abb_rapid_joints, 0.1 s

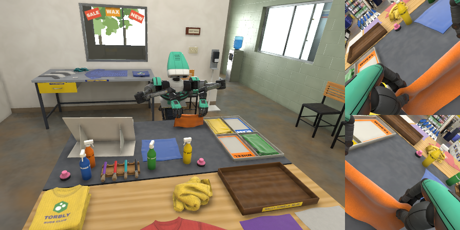R joints 96 39 -64 102 58 -82 50, 617 -85 111, 3 7 -100, 99 15 4, 0, tips 16 44 122, 21 58 126, 5 55 124, -13 50 122, -27 53 110. L joints 126 45 -100 102 76 -63 56, 616 103 109, 2 -7 -100, -99 15 -3, 0, tips 16 -45 122, 22 -59 126, 5 -56 125, -13 -50 121, -28 -52 109. Torso joints 132. Base. Camera 2096 -459 806, -89 19 -41, 20 98 4
T_ROB_R: MoveAbsJ [96.4,38.7,-64.3,101.6,58.0,-82.1,49.6], vmax, fine, tool0;
T_ROB_R: g_MoveTo 0.0;
T_ROB_R: Set_thumb [15.5,43.8,122.4];
T_ROB_R: Set_index [20.9,57.5,126.0];
T_ROB_R: Set_middle [4.5,55.3,124.5];
T_ROB_R: Set_ring [-12.6,50.1,121.6];
T_ROB_R: Set_little [-27.4,52.6,109.6];
T_ROB_L: MoveAbsJ [126.0,44.5,-100.4,102.3,75.9,-63.2,55.9], vmax, fine, tool0;
T_ROB_L: g_MoveTo 0.0;
T_ROB_L: Set_thumb [16.4,-44.8,121.9];
T_ROB_L: Set_index [22.1,-59.1,125.9];
T_ROB_L: Set_middle [5.2,-56.1,125.4];
T_ROB_L: Set_ring [-12.5,-50.4,121.4];
T_ROB_L: Set_little [-27.6,-52.4,109.5];
Set_torso [132.4];
Set_base [0.0,0.0,0.0];

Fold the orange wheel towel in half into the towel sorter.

T_ROB_R: MoveAbsJ [99.0,38.1,-64.8,100.2,59.8,-83.0,49.1], vmax, fine, tool0;
T_ROB_R: Set_thumb [21.1,79.2,100.0];
T_ROB_R: Set_index [19.7,31.6,113.6];
T_ROB_R: Set_middle [5.0,44.9,119.1];
T_ROB_R: Set_ring [-12.6,50.0,121.6];
T_ROB_R: Set_little [-27.3,52.6,109.6];
T_ROB_L: MoveAbsJ [127.0,44.0,-99.3,101.0,77.7,-64.6,54.6], vmax, fine, tool0;
T_ROB_L: Set_thumb [21.0,-78.8,100.7];
T_ROB_L: Set_index [19.5,-33.0,113.8];
T_ROB_L: Set_middle [5.2,-42.6,118.5];
T_ROB_L: Set_ring [-12.5,-50.9,121.6];
T_ROB_L: Set_little [-27.5,-53.1,109.5];
